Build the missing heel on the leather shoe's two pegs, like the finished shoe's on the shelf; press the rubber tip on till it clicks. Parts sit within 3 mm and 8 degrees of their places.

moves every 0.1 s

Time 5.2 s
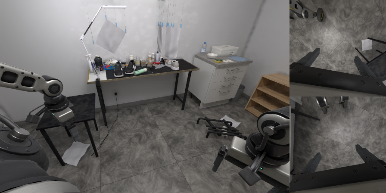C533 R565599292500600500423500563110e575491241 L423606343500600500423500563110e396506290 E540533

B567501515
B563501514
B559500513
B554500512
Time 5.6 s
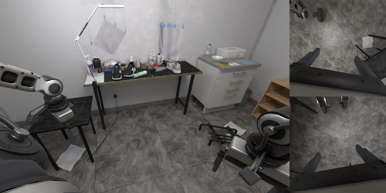C533 R565599292500600500423500563110e577491244 L423606343500600500423500563110e398506292 E540533

B549501511
B543501510
B536500508
B529500506
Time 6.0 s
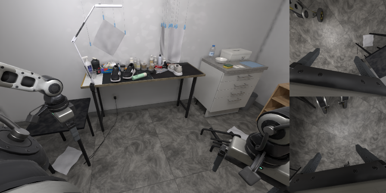C533 R565599292500600500423500563110e576491243 L423607343500600500423500563110e397506291 E540533

B522500504
B514500503
hold
B503500497
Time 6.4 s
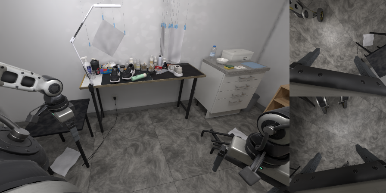C533 R565599292500600500423500563110e577491245 L423606343500600500423500563110e398506292 E540533

B507500490
B513500483
B519500475
L501500501 B524499467
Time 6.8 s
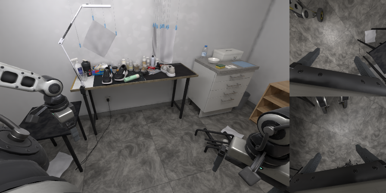C533 R565599292500600500423500563110e576491245 L423606343500600500423500563110e397506290 E540533

B530499460
B535498454
L502500501 B539498447
R501500500 B543498441
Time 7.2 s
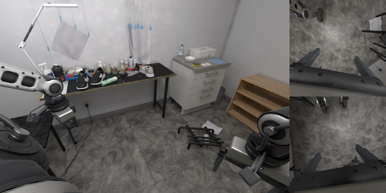C533 R565599292500600500423500563110e576491245 L423606343500600500423500563110e396506289 E540533

R501500499 B546498436
B550497432
B553496427
B556496423
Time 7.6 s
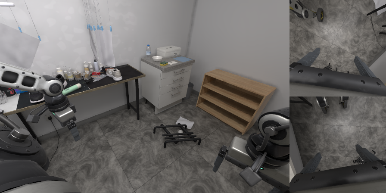C533 R565599292500600500423500563110e575491244 L423606343500600500423500563110e395506288 E540533

B558496420
B559495419
L501500501 B560495417
R501500499 L501499500 B561495416
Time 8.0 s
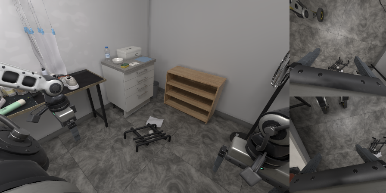C533 R565599292500600500423500563110e575491244 L424606343500600500423500563110e394506287 E540533

B562495415
B561495416
B560496418
B558496420
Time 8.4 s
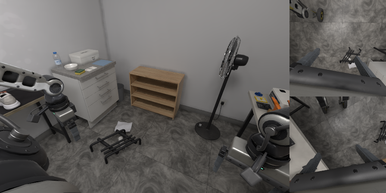C533 R566599292500600500423500563110e575491244 L423606343500600500423500563110e394506287 E540533

B556496423
B554496426
B551497430
B548497434
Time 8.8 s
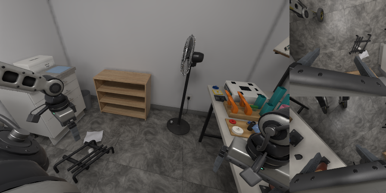C533 R565599292500600500423500563110e575491244 L423606343500600500423500563110e395506288 E540533

B544498439
B540498445
L499500499 B535498452
B530499458
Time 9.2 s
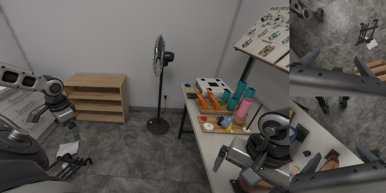C533 R565599292500600500423500563110e576491244 L423606343500600500423500563110e396506290 E540533

R499500500 B525499465
B520500472
B515500480
L499500499 B509500488
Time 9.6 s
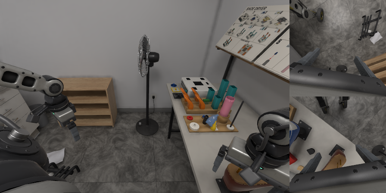C533 R565599292500600500423500563110e577491244 L423606343500600500423500563110e398506293 E540533

R499499500 L498500499 B504500495
hold
hold
hold
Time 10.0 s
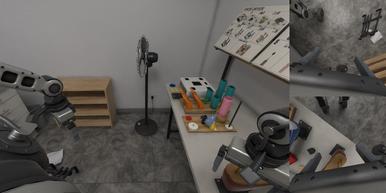C533 R565599292500600500423500563110e578491245 L423606343500600500423500563110e398506293 E540533

hold
R500501500
R500505500e500505500 L500505500e500505500
R500513500e500513500 L500514500e500514500
R500521500e500520500 L500521500e500520501
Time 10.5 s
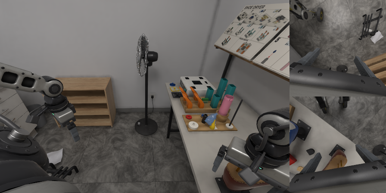C533 R565599292500600500423500563110e577490245 L423607343500600500423500563110e398505293 E540533

R500523500e500522501 L500523500e500522501
R500521500e500521500 L500521500e500521500
R500515500e500517498 L500516500e500517498
R500507500
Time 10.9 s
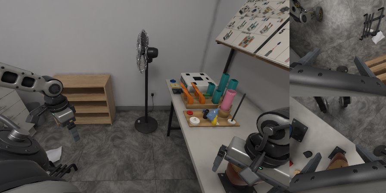C533 R565599292500600500423500563110e577490245 L423606343500600500423500563110e398505293 E540533

hold
hold
hold
hold
E498500
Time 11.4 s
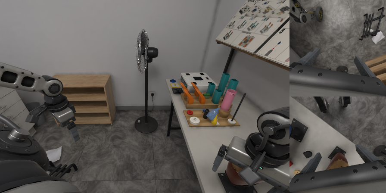C533 R565599292500600500423500563110e577491245 L423606343500600500423500563110e398506293 E540533

E485504
E459510
E426518
E394526
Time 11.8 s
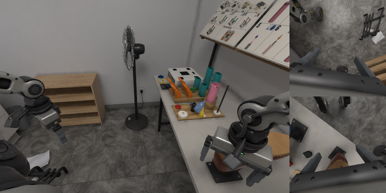C535 R559598298500600500417500556110e575490252 L412606335500600500417500556110e393505283 E534534

E370532
E354536
E350536
E357535
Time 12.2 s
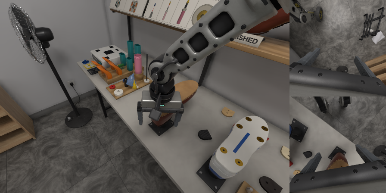C544 R506595319500600500400500496110e546487292 L366602262500600500400500496110e381502209 E498543

E375530
E402524
E437515
hold
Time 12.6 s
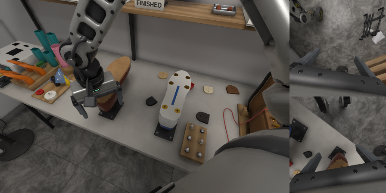C550 R466592313500600500411500454110e515485306 L364600202500600500411500453110e401499160 E473549

hold
hold
hold
hold
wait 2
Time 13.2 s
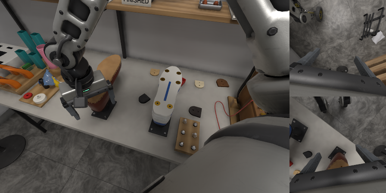C551 R460592311500600500415500447110e509484307 L367600192500600500415500447110e406499153 E468550

Re505505508
Re513512520
Re517518527
Re518521527
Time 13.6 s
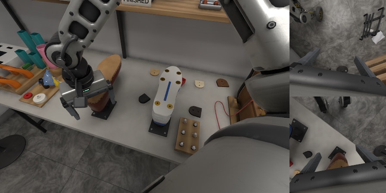C551 R460592311500600500415500447110e514489314 L367600192500600500415500447110e406499153 E468550

Re518526527
Re517530526
Re516531523
Re515535521
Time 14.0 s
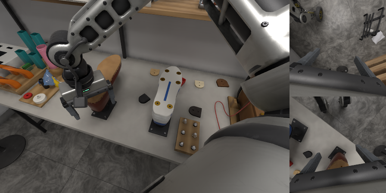C551 R460592311500600500415500447110e521501325 L367600192500600500415500447110e406499153 E468550

Re514539519
Re514540516
Re511541512
Re510541509
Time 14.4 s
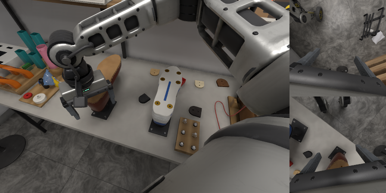C551 R460592311500600500415500447110e527517332 L367600192500600500415500447110e406499153 E468550

Re507544506
Re505545502
Re504543499
Re500543495
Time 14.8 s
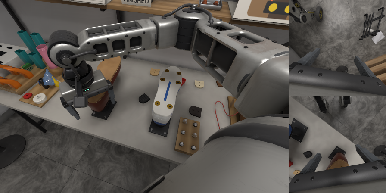C551 R461592311500600500415500447110e529536333 L367600192500600500415500447110e406499153 E468550

Re499539493
hold
hold
Re499503499
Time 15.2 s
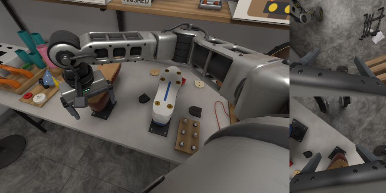C551 R460592311500600500415500447110e529546331 L367600192500600500415500447110e406499153 E468550

hold
hold
R508498502500506500475
R519495505499513499500
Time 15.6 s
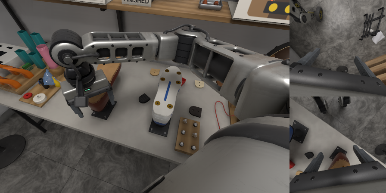C551 R463591312500600500412500453085e530547331 L367600192500600500415500447110e406499153 E468550

R533490511497523499500
R543487514497531499500e546487509
R548487515497535499500e551485506
R548487514496535500500e555489501
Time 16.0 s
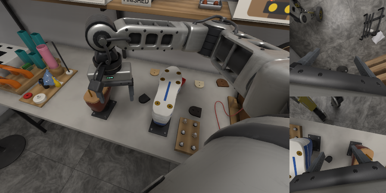C551 R481586317500600495400500496085e548543334 L367600192500600500415500447110e406499153 E468550

R547488514496535500500
R546488514496535500500
R545490513496536500500
R544491512497536501500
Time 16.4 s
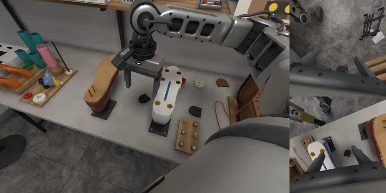C551 R501581323495599491412500548085e572540331 L367600192500600500415500447110e406499153 E468550

R543493512497535502500
R542495512497535502500
R540496511498535502500
R538498510498535502500
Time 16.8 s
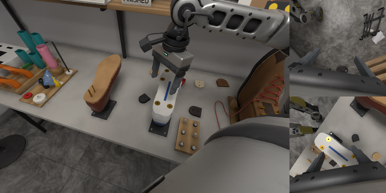C551 R516579328488599492443500582085e593535320 L367600192500600500415500447110e406499153 E468550

R536500510498535503500
R536502509499536503500
R535503509500536503500
R534505510500535503500
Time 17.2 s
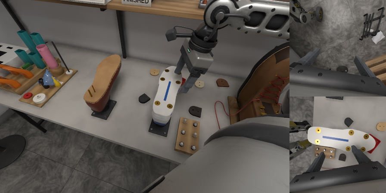C551 R534580332480598500500500600085e609528304 L367600192500600500415500447110e406499153 E468550

R533507511500535503500
R532509511500535503500
R531511512501535503500
R531513514502535503500
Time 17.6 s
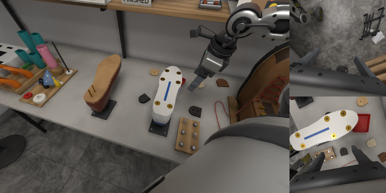C551 R547584338478597512550500586085e616521290 L367600192500600500415500447110e406499153 E468550

R530515516503535503500
R529518518504535503500
R528521521504535503500e503499492
R527524524505536503500
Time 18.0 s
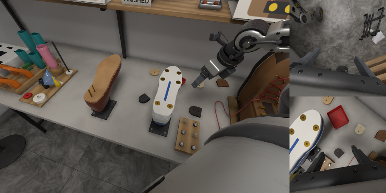C551 R560592346484595528587500549085e618517284 L367600192500600500415500447110e406499153 E468550

R527526527505536502500
R527527528506535502500
R526526529506535501500
R526525528506536500500
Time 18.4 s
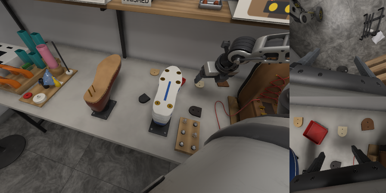C551 R571604358500592540600500499085e616520289 L367599192500600500415500447110e406499153 E468550

R526522527506536499500
R526520525505536498500
R526516523504536498500
R527514521504536497500
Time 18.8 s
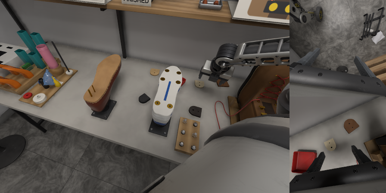C551 R583612369524589540585500448085e612527299 L367599192500600500415500447110e406499153 E468550

R527511519504536497500
R527510517503535497500
R528508516502535497500
R528508515502536497500
